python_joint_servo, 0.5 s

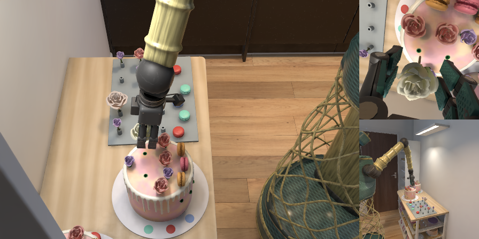R joints 137 14 5 112 -47 -25 70, 717 -288 262, 12 -8 -99, 56 83 1, 60. Torso joints 803. Camera 1009 277 1169, -34 -49 -80, -82 58 0
arm.servo_j([2.395, 0.252, 0.095, 1.949, -0.816, -0.434, 1.221])
arm.gripper.move(0.060)
torso.move(0.803)

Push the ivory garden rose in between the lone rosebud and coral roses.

arm.servo_j([2.341, 0.233, 0.090, 1.923, -0.829, -0.437, 1.244])
